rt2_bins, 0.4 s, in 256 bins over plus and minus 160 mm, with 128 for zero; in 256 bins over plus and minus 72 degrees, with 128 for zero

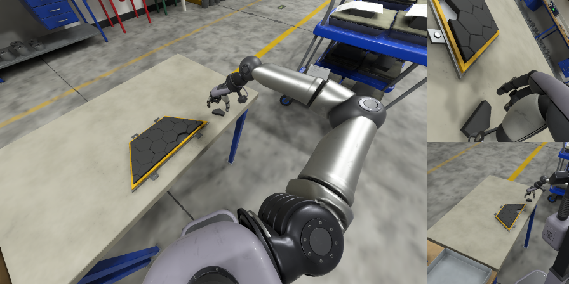R 521 -201 44, -1 -1 -100, 59 81 -1, 45, tips 12 0 104, 12 79 105, 5 37 62, -8 34 56. Base. Head -21 58. Camera 115 -27 474, 50 -19 -85, -36 -93 0

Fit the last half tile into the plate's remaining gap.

0 128 128 128 129 128 127 114 128 128 128 128 128 128 128 128 128 128 128 128 128 128 128 128 128
